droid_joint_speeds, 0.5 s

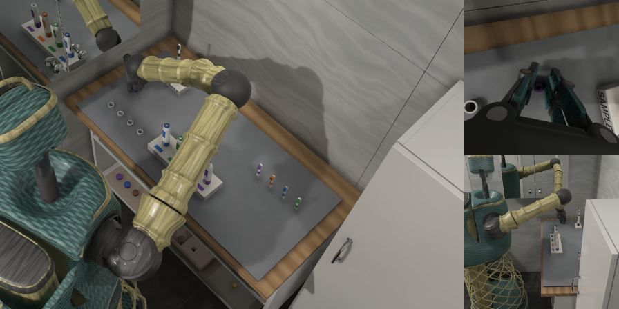R joints 111 3 54 94 87 36 -128, 759 240 40, 32 30 -90, 69 -72 1, 22. Torso joints 575. Base. Camera -406 -568 1688, 54 17 -82, 47 -88 13

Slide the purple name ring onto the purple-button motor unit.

[0.03, 0.02, 0.02, 0.02, 0.05, 0.03, 0.01, 1.00, 0.000, 0.000, 0.000, 0.000]
